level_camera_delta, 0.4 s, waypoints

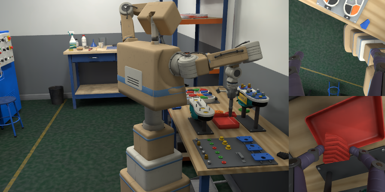R 477 567 1467, 0 100 1, 31 -1 95, 47, tips 0 -32 146, 0 31 146. L 94 265 1932, 0 100 0, 51 0 -86, 126, tips 0 75 146, 0 -74 147. Base. Camera 649, -1 30 95, 100 2 0

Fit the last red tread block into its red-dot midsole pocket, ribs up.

R500499501500500500486t500510498i500486497 L501501501500500500500 B530561526
